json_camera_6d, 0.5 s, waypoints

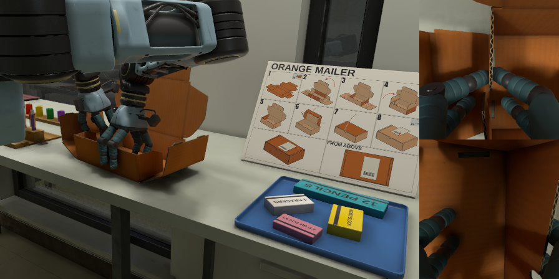R -205 51 830, -18 98 11, -58 -2 -81, 71, tips 19 -44 130, 19 44 130, -19 43 130, -19 -44 130. L -294 -10 946, 10 88 46, 80 20 -56, 0, tips 20 8 131, 19 -5 125, -19 -24 131, -19 23 131. Base. Camera 1174, 5 -96 -27
{"right": {"position": [-0.205, 0.051, 0.830], "rotation": [0.794, 0.209, -0.571, -0.581, -0.015, -0.814], "gripper": 0.071, "thumb": [0.019, -0.044, 0.130], "index": [0.019, 0.044, 0.130], "middle": [-0.019, 0.043, 0.130], "ring": [-0.019, -0.044, 0.130]}, "left": {"position": [-0.294, -0.010, 0.946], "rotation": [0.586, -0.421, 0.692, 0.805, 0.202, -0.558], "gripper": 0.000, "thumb": [0.020, 0.008, 0.131], "index": [0.019, -0.005, 0.125], "middle": [-0.019, -0.024, 0.131], "ring": [-0.019, 0.023, 0.131]}, "base": [0.000, 0.000, 0.000]}

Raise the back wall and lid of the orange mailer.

{"right": {"position": [-0.205, 0.061, 0.833], "rotation": [0.795, 0.205, -0.570, -0.570, -0.067, -0.819], "gripper": 0.077, "thumb": [0.018, -0.051, 0.131], "index": [0.019, 0.043, 0.130], "middle": [-0.019, 0.042, 0.130], "ring": [-0.019, -0.052, 0.130]}, "left": {"position": [-0.295, -0.006, 0.946], "rotation": [0.586, -0.412, 0.697, 0.805, 0.205, -0.556], "gripper": 0.000, "thumb": [0.019, -0.005, 0.125], "index": [0.019, 0.009, 0.117], "middle": [-0.019, -0.024, 0.131], "ring": [-0.019, 0.022, 0.131]}, "base": [0.000, 0.000, 0.000]}
